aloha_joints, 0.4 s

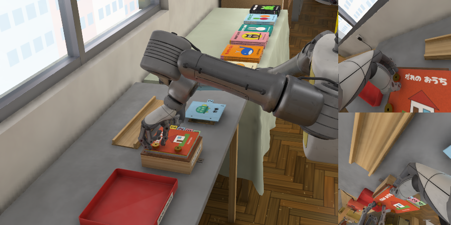R joints 34 42 -26 76 -81 78 -75, 625 -137 69, 0 100 -4, 0 -4 -100, 0, tips 18 46 133, 18 58 135, 7 49 68, -11 47 60. L joints 106 26 -108 91 -103 78 -53, 604 17 88, 0 0 -100, -79 -62 0, 32, tips 15 -26 134, 26 -75 135, 7 -75 135, -11 -43 71. Torso joints 652. Base. Camera 139 1069 816, 32 -82 -47, -94 -34 -5
[1.857, 0.452, -1.885, 1.582, -1.805, 1.355, -0.929, 0.31, 0.015, -0.026, 0.134, 0.026, -0.075, 0.135, 0.007, -0.075, 0.135, -0.011, -0.043, 0.071, 0.586, 0.726, -0.454, 1.333, -1.420, 1.361, -1.309, 0.00, 0.018, 0.046, 0.133, 0.018, 0.058, 0.135, 0.007, 0.049, 0.068, -0.011, 0.047, 0.060, 0.652, 0.000, 0.000, 0.000]

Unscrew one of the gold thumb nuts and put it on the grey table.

[1.863, 0.677, -1.945, 1.785, -2.072, 0.764, -1.606, 0.32, 0.015, -0.027, 0.134, 0.026, -0.075, 0.135, 0.007, -0.075, 0.135, -0.011, -0.043, 0.071, 0.587, 0.726, -0.454, 1.333, -1.419, 1.361, -1.309, 0.00, 0.022, 0.081, 0.114, 0.026, 0.023, 0.113, 0.007, 0.048, 0.068, -0.011, 0.047, 0.060, 0.652, 0.000, 0.000, 0.000]
